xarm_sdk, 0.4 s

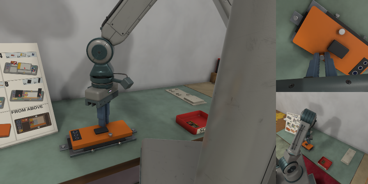R 290 342 41, 0 -1 -100, -93 36 0, 11. Base. Camera -197 232 325, 94 1 -34, 3 -100 5
arm.set_servo_cartesian([290.4, 342.0, 41.4, -179.7, -0.8, -111.3])
arm.set_gripper_position(81)
base.move(0.0, 0.0, 0.0)

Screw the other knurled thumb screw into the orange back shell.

arm.set_servo_cartesian([290.3, 342.3, 41.5, -179.1, 0.0, -166.6])
arm.set_gripper_position(51)
